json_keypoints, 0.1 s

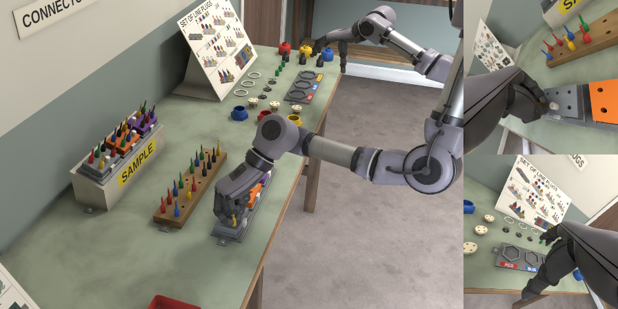R 514 -233 142, 23 0 -97, 97 -10 23, 96, tips 15 -12 123, 26 105 124, 5 106 125, -16 106 122, -40 102 103. L 393 500 49, -16 14 -98, -65 -76 0, 3, tips 15 -38 123, 21 -55 124, 5 -57 124, -12 -43 56, -28 -40 51. Base. Camera -78 1185 786, 47 -68 -56, -82 -57 0
{"right": {"points": [486.5, -233.0, 258.9, 457.8, -227.2, 128.8, 570.2, -238.3, 155.2], "thumb": [15.0, -12.1, 123.1], "index": [25.9, 105.4, 124.4], "middle": [5.0, 106.3, 125.3], "ring": [-16.1, 106.2, 121.7], "little": [-39.7, 102.0, 103.2]}, "left": {"points": [412.2, 483.1, 166.6, 385.7, 491.1, 49.2, 400.3, 508.2, 49.3], "thumb": [14.8, -38.2, 123.4], "index": [21.1, -54.6, 124.3], "middle": [5.0, -56.8, 124.5], "ring": [-11.8, -42.8, 55.8], "little": [-27.8, -40.3, 50.7]}, "base": [0.0, 0.0, 0.000]}

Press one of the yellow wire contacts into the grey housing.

{"right": {"points": [486.4, -233.0, 258.5, 457.6, -227.2, 128.5, 570.0, -238.3, 154.9]}, "left": {"points": [412.1, 483.1, 165.7, 385.1, 490.4, 48.3, 400.8, 508.8, 48.4], "thumb": [14.8, -37.7, 123.2], "index": [21.2, -56.4, 124.3], "middle": [5.0, -57.7, 124.3], "ring": [-11.7, -42.9, 55.8], "little": [-27.6, -40.4, 50.6]}, "base": [0.0, -0.1, 0.000]}
